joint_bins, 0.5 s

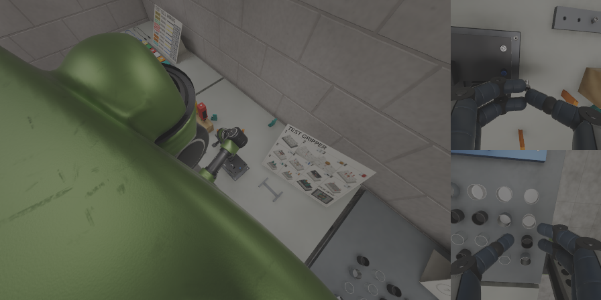R joints 78 19 93 42 -106 107, 250 -690 179, 0 0 -100, -99 -17 0, 30, tips 0 -24 146, 12 23 146, -12 23 146. L joints 10 -19 120 -48 -90 -107, 332 370 99, -2 16 -99, 3 99 16, 0, tips 0 8 129, 12 -9 132, -12 -6 130. Torso joints 724. Base. Camera 72 44 889, 29 33 -90, 75 -66 0

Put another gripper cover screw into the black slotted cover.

128 128 128 128 128 128 62 128 128 128 128 128 128 128 128 128 66 129 130 124 112 135 0 128 128 128 128 128 128 128 128 128 128 128 128 128
